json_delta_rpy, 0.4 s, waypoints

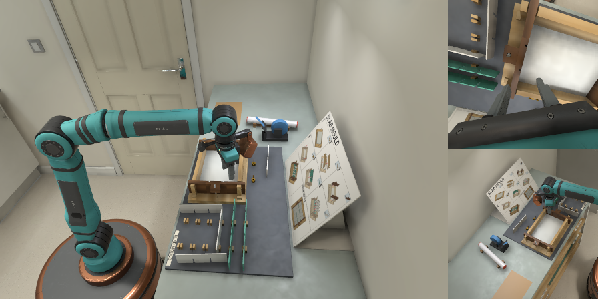R 701 -114 126, 0 0 -100, -19 98 0, 53. Camera 593 -861 845, 10 77 -63, 98 -19 -7

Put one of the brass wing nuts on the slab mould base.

{"arm": {"position": {"x": 60.6, "y": 19.4, "z": -0.3}, "rotation": {"roll": 0.0, "pitch": -0.1, "yaw": 30.5}}}
